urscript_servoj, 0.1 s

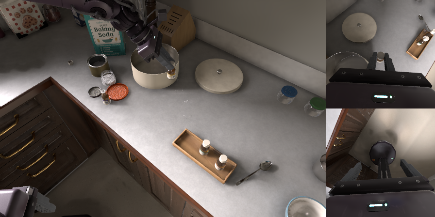R joints 157 13 -112 121 -46 52 -153, 307 14 272, 0 0 -100, 0 -100 0, 110. L joints -1 111 -16 94 -30 18 99, 548 529 167, 62 -11 -78, -16 -99 1, 20. Torso joints 774. Camera 498 -16 645, 3 60 -80, 100 -6 -1
servoj([2.7362, 0.2255, -1.9527, 2.1187, -0.8008, 0.9054, -2.6714]) # right
rq_move(0) # right
servoj([-0.0238, 1.9332, -0.2796, 1.6421, -0.5169, 0.3189, 1.7347]) # left
rq_move(209) # left
set_torso([0.774])

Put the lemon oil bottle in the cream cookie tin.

servoj([2.7345, 0.2236, -1.9534, 2.1184, -0.8002, 0.9030, -2.6708]) # right
servoj([-0.0231, 1.9219, -0.3337, 1.5033, -0.4948, 0.4286, 1.6535]) # left
rq_move(254) # left
set_torso([0.775])
